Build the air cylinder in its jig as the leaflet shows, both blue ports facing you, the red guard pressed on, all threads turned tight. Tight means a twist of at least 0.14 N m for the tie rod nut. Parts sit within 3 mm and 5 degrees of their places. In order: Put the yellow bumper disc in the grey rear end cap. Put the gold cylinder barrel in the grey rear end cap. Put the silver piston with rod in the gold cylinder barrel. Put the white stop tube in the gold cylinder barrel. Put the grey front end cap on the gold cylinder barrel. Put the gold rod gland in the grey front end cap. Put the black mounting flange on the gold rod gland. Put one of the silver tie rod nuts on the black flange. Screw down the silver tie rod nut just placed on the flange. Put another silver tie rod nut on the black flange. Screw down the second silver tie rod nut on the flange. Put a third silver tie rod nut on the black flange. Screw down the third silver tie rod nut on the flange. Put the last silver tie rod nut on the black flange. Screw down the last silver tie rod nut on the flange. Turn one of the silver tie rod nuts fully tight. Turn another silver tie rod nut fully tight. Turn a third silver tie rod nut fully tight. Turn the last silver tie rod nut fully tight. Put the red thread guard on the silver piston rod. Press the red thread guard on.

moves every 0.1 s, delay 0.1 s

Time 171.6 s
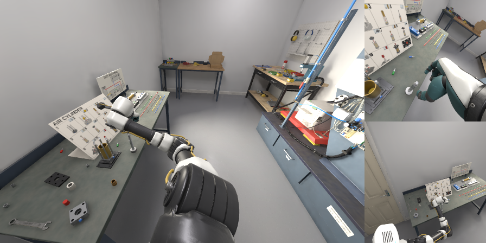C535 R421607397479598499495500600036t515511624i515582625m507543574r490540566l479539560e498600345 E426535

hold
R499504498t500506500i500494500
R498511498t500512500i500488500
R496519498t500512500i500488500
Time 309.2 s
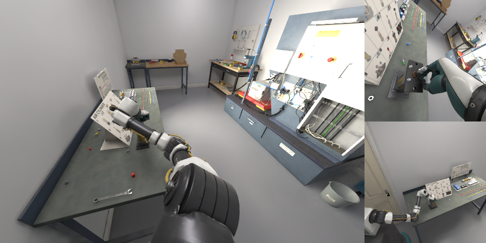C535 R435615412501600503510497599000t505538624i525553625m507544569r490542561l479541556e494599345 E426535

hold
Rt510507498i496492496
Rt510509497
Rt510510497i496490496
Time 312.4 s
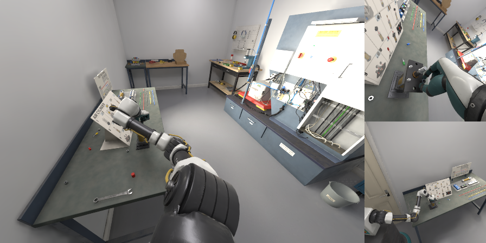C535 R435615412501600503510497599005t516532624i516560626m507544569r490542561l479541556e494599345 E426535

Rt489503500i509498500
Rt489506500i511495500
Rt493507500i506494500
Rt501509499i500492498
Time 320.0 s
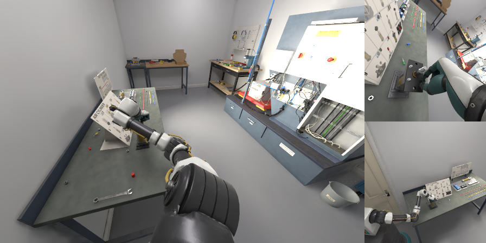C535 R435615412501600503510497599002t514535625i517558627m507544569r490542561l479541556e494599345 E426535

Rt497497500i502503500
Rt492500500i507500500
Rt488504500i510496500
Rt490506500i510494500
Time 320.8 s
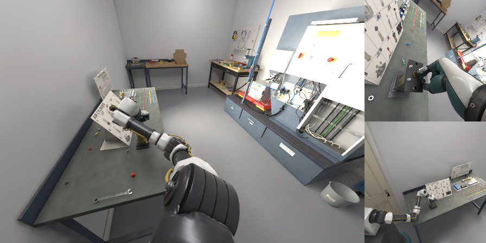C535 R435615412501600503510497599000t505538624i526554626m507544569r490542561l479541556e494599345 E426535

Rt510507499
Ri496492497
Rt509509497i496491496
Rt509509497
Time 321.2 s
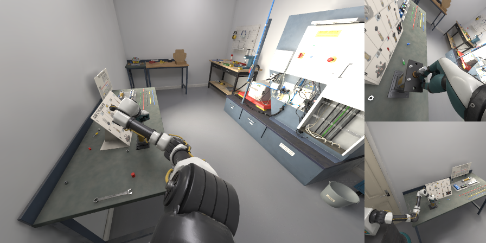C535 R435615412501600503510497599000t508537625i523555626m507544569r490542561l479541556e494599345 E426535

Rt510511496i497490495
hold
Rt509512496i498488496
hold
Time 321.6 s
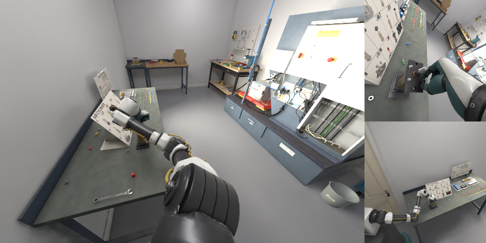C535 R435615412501600503510497599000t512535625i519557626m507544569r490542561l479541556e495599345 E426535

Rt504499500i498500500
Rt502497499i499502499
Rt501495499i499504499
Rt499497499i501503499
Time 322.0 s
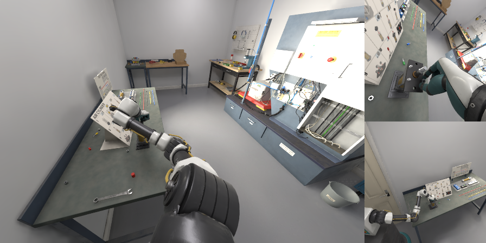C535 R435615412501600503510497599003t516533625i516559626m507544569r490542561l479541556e495599345 E426535

Rt494499500i505501500
Rt489503500i509498500
Rt488505500i510495500
Rt493507500i506494500
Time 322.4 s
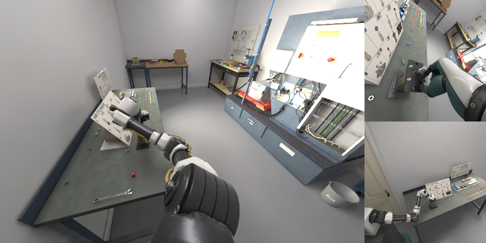C535 R435615412501600503510497599005t508532624i523560626m507544569r490542561l479541556e495599345 E426535

Rt501508500i500492499
Rt508511499i495489497
Rt511512498i495488496
Rt511507499i496492498
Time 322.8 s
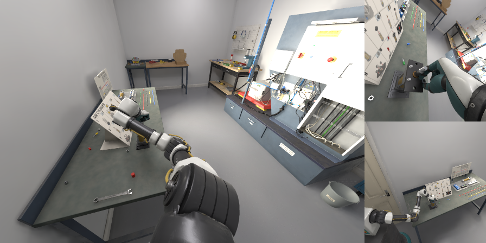C535 R435615412501600503510497599000t506539624i524553625m507544569r490542561l479541556e495599345 E426535

hold
R501499499t510507498i496492497
Rt510509497i497490496
Rt510510496i497490495
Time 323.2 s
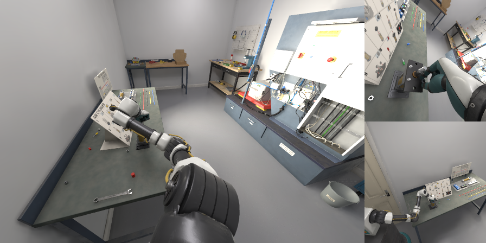C535 R435615412501600503510497599000t509537625i522555627m507544569r490542561l479541556e495599345 E426535

Ri497489495
Rt510512496
hold
Ri500488496
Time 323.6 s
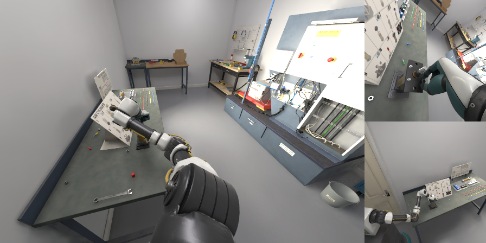C535 R435615412501600503510497599001t513535625i518557626m507544569r490542561l479541556e495599345 E426535

Rt503499500i498502500
Rt502496500i498505500
Rt501496499
Rt496497499i503502499
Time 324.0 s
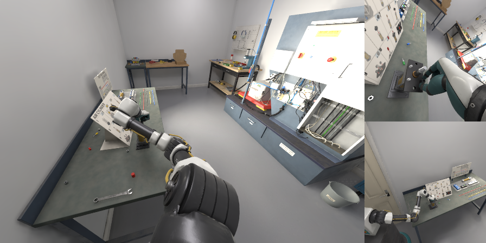C535 R435615412501600503510497599004t516533625i516559626m507544569r490542561l479541556e495599345 E426535

Rt491501500i508499500
Rt488504500i511496500
Rt491507500i508494500
Rt498508499i503493499
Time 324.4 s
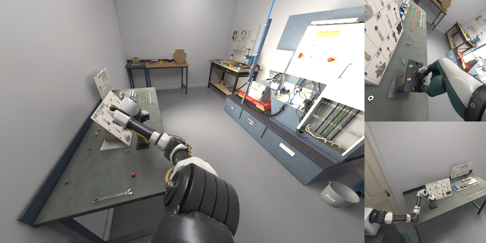C535 R435615412501600503510497599005t508532625i523560626m507544569r490542561l479541556e495599345 E426535

Rt506510499i497490498
Rt510511498i495488496
Rt511507499i495491497
Ri496492497
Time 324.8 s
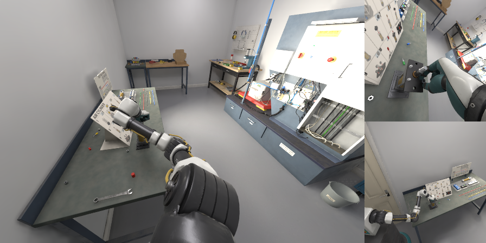C535 R435615412501600503510497599000t506539624i525553626m507544569r490542561l479541556e495599345 E426535

Ri496492497
Rt510508497
Rt510509497i497490496
Rt510511496i497490495
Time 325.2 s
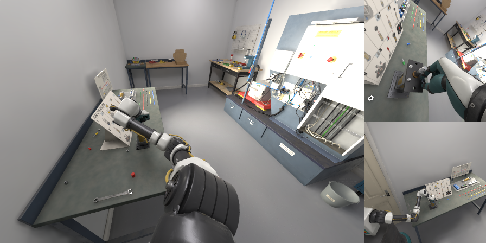C535 R435615412501600503510497599000t508537625i522555626m507544569r490542561l479541556e495599345 E426535

Ri497489495
Rt509512496
Rt508513496i499488496
Rt504499500i498501500
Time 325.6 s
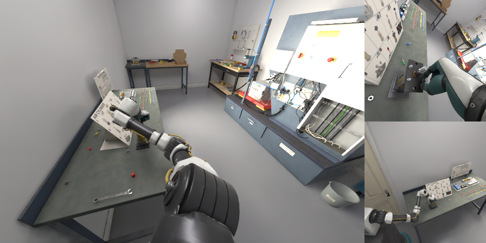C535 R435615412501600503510497599001t512535625i518557626m507544569r490542561l479541556e495599345 E426535

Rt503497500i498504500
Rt503495500i499504500
Rt498497500i501503500
Rt493499500i506501500
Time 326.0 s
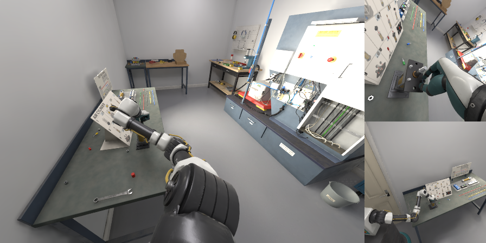C535 R435615412501600503510497599006t516531625i516561626m507544569r490542561l479541556e495599345 E426535

Rt489503500i510497500
Rt489506500i510495500
Rt495507499i505493499
Rt503510499i499491498
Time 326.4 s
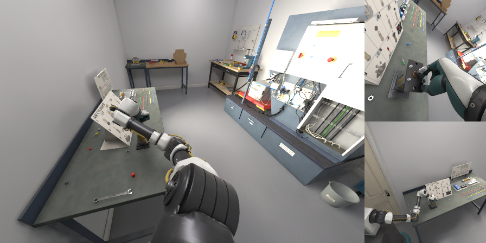C535 R435615412501600503510497599002t504534625i526558626m507544569r490542561l479541556e495599345 E426535

Rt509512498i495488497
Rt510511498i495488496
Rt511507499i496492497
Ri496492497
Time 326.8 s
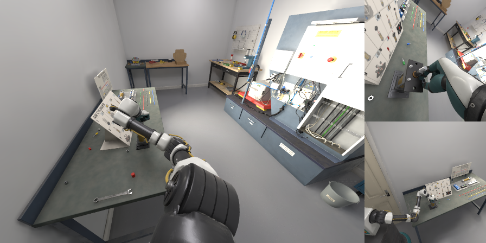C535 R435615412501600503510497599000t506539624i525553626m507544569r490542561l479541556e495599345 E426535

Rt511507498i496492496
Rt510509497i496491496
Rt510510496i496490495
hold
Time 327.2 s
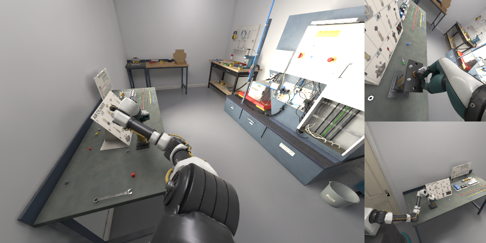C535 R435615412501600503510497599000t510536625i521556626m507544569r490542561l479541556e495599345 E426535

Rt509512496i498488496
hold
hold
Rt502498499i499502499
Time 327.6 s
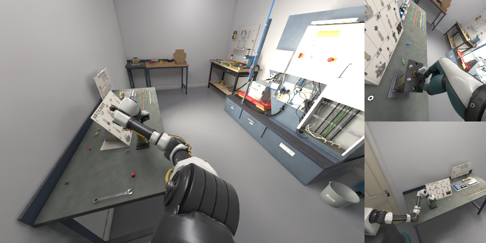C535 R435615412501600503510497599001t514535625i517557626m507544569r490542561l479541556e495599345 E426535

Rt502495499i499505499
Rt500496499
Rt495498500i504502500
Rt490502500i509499500
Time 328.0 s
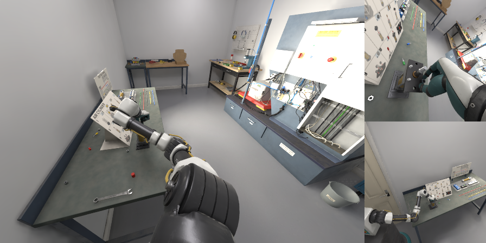C535 R435615412501600503510497599007t516530624i516561625m507544569r490542561l479541556e495599345 E426535

Rt488505500i511495500
Rt492507500i507494500
Rt500508500i501492499
Rt507511499i496489498
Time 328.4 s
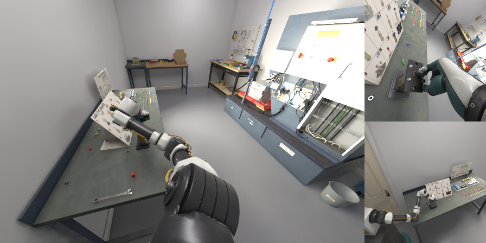C535 R435615412501600503510497599002t504534624i527558626m507544569r490542561l479541556e495599345 E426535

Rt510512498i494487496
Rt510507499i495492497
Rt510507499
Rt510507498
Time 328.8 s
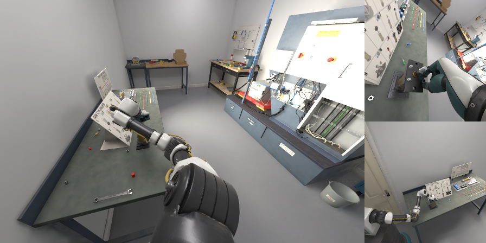C535 R435615412501600503510497599000t506539624i523554626m507544569r490542561l479541556e495599345 E426535

Rt510509497i497491496
Rt510510497
Rt510511496i497489495
hold
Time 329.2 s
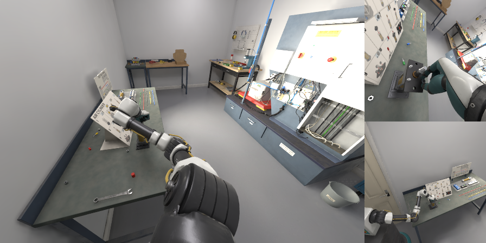C535 R435615412501600503510497599000t510536625i520556626m507544569r490542561l479541556e495599345 E426535

Ri499488496
Rt508513496
Rt504499500i498501500
Rt503496500i498504500
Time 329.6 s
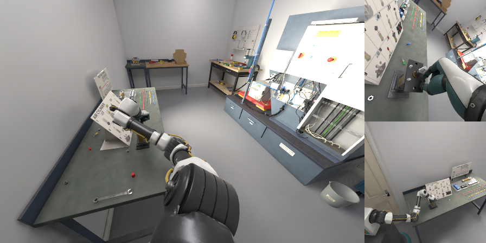C535 R435615412501600503510497599001t514535625i517557626m507544569r490542561l479541556e495599345 E426535

Rt501496499i498504499
Rt497497499i502503499
Rt492500500i507500500
Rt489504500i511497500
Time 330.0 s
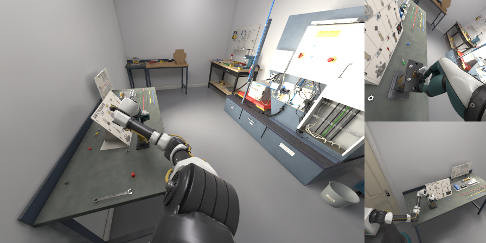C535 R435615412501600503510497599007t514530624i517561625m507544569r490542561l479541556e495599345 E426535

Rt490506500i510495500
Rt497507500i504493500
Rt504510499i497490498
Rt510512498i494487496
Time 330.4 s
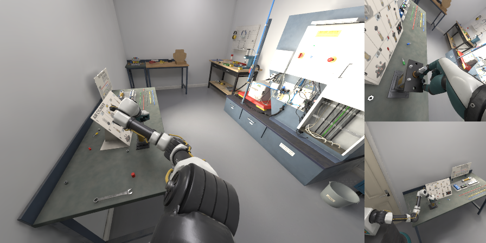C535 R435615412501600503510497599000t504537624i527555626m507544569r490542561l479541556e495599345 E426535

Rt511507499i495491497
hold
Rt510507499i496492497
Rt509509497
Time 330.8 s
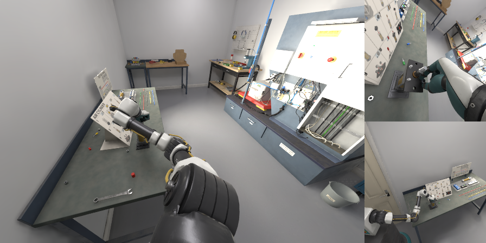C535 R435615412501600503510497599000t508538625i524554626m507544569r490542561l479541556e495599345 E426535

Rt509510497i496490496
Rt510511496
Ri497489495
Rt509513495
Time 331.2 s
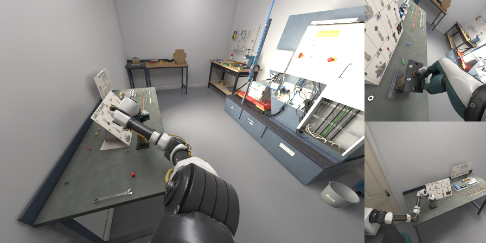C535 R435615412501600503510497599000t511535625i519556626m507544569r490542561l479541556e495599345 E426535

hold
Rt503500500i499500500
Rt502497500i499503500
Rt502496500i499505500
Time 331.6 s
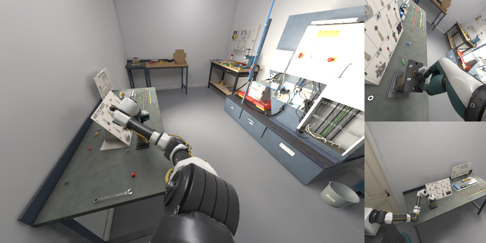C535 R435615412501600503510497599002t514534625i516558626m507544569r490542561l479541556e495599345 E426535

Rt499497499i500503499
Rt494499500i505501500
Rt489502500i509498500
Rt489505500i511495500
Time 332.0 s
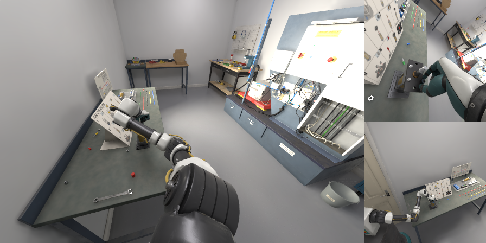C535 R435615412501600503510497599007t512530624i519561626m507544569r490542561l479541556e495599345 E426535

Rt494507500i507494500
Rt502509499i500492498
Rt508511498i495488497
Rt510512498i494488496
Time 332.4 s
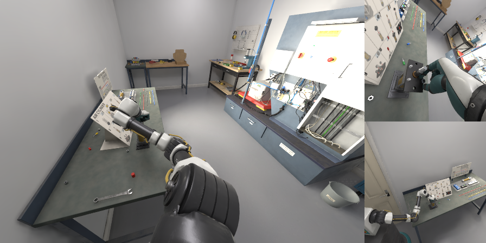C535 R435615412501600503510497599000t504537625i527555626m507544569r490542561l479541556e495599345 E426535

Rt510507499i496492498
Ri496492497
Rt510507498
Rt510509497i496491496
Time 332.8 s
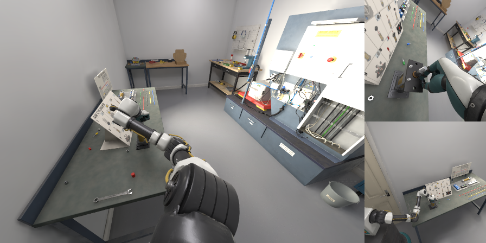C535 R435615412501600503510497599000t507538625i523554626m507544569r490542561l479541556e495599345 E426535

Rt510510496
R500499498t510511496i497489495
hold
hold
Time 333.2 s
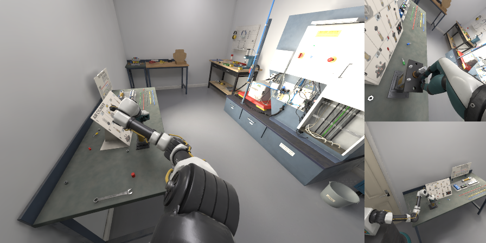C535 R435615412501600503510497599000t512535625i519557626m507544569r490542561l479541556e495599345 E426535

Rt507513496i500488496
Rt503498500i498502500
Rt503495500i498505500
hold
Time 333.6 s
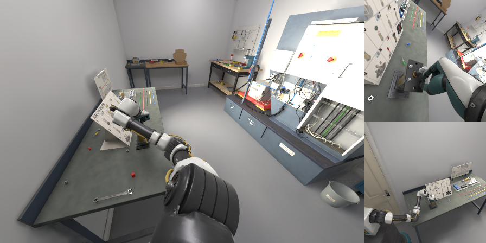C535 R435615412501600503510497599003t515534625i516559626m507544569r490542561l479541556e495600345 E426535

Rt496497500i503502500
Rt491501500i508499500
Rt488505500i511496500
Rt491507500i508494500
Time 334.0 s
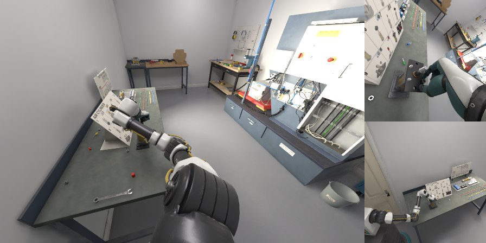C535 R435615412501600503510497599007t510531625i521561626m507544569r490542561l479541556e495600345 E426535

Rt498508499i502493499
Rt506510498i497490497
Rt510512498i494488496
Rt511507499i496491497
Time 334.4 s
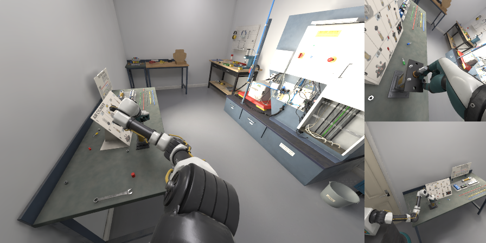C535 R435615412501600503510497599000t506539624i525553625m507544569r490542561l479541556e495600345 E426535

Ri496492497
Rt510507498
Rt510508497
Rt510510497i497490496
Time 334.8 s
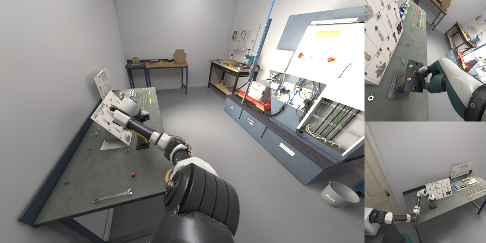C535 R435615412501600503510497599000t509537625i522555626m507544569r490542561l479541556e495599345 E426535

Rt510511496i497489495
Ri496489495
hold
hold
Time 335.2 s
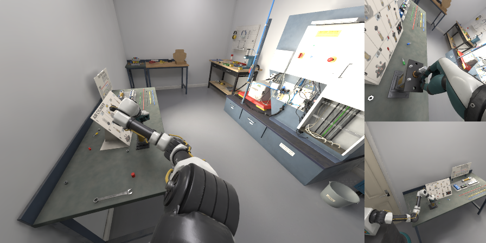C535 R435615412501600503510497599001t512535625i517557626m507544569r490542561l479541556e495600345 E426535

Rt503500500i499500500
Rt502497500i499503500
Rt502495500i500504500
Rt498497499i502503499
